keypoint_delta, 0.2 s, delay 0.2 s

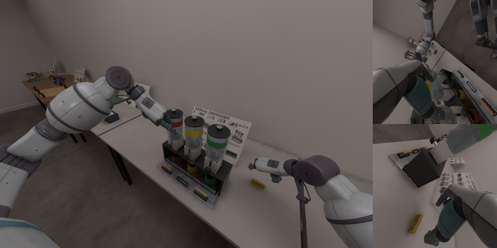R 386 563 384, 28 91 32, -76 1 65, 59, tips 22 4 154, 21 112 155, 9 54 93. L -96 325 456, 28 90 34, -79 1 62, 60, tips 21 -3 153, 21 -112 155, 9 -54 92. Base. Camera 688, 0 56 83, 100 0 0

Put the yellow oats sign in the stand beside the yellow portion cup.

R513541506503500498496499504t500500500i500500500m500500500 L500500500495500503503500497t500500500i500500500m500500500 B500500500
